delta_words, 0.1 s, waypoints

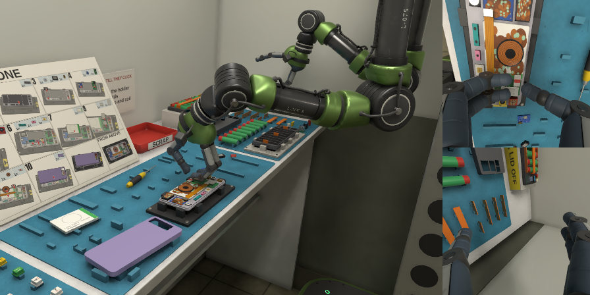R 196 247 1435, -65 64 40, -55 -76 33, 126, tips 0 -75 146, 12 74 147, -12 74 147. L -46 379 821, -7 100 4, -87 -8 48, 12, tips 0 15 129, 12 -14 131, -12 -14 131. Base. Camera 425, 2 35 94, 100 -6 0

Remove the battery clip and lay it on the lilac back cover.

R right 0 tipaway 0t500499500i500500500m500500500 L down 14 away 1 tipaway 0 open 1t500500501i500500500m500500500 B500501500
